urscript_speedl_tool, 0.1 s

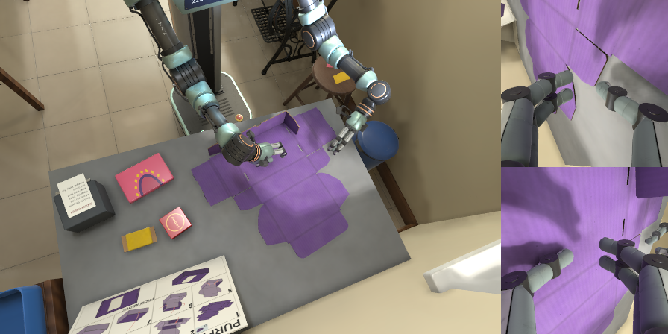R 180 867 345, 60 76 23, 68 -64 34, 28, tips 0 -21 143, 12 24 146, -12 24 146. L 398 855 383, -49 62 -62, 39 79 48, 26, tips 0 22 145, 12 -21 147, -12 -21 147. Base. Camera 895, 10 94 33, 99 -11 0

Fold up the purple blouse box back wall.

speedl(in_tool([-0.045, 0.071, -0.069, 0.00, 0.00, 0.00]), a=5) # right
rq_move(122) # right
set_thumb([0.000, 0.000, 0.000]) # right
set_index([0.000, 0.000, 0.000]) # right
set_middle([0.000, 0.000, 0.000]) # right
speedl(in_tool([0.004, 0.019, 0.064, 0.00, 0.00, 0.00]), a=5) # left
rq_move(202) # left
set_thumb([0.000, 0.000, 0.000]) # left
set_index([0.000, 0.000, 0.000]) # left
set_middle([0.000, 0.000, 0.000]) # left
set_base([0.000, 0.000, 0.00])
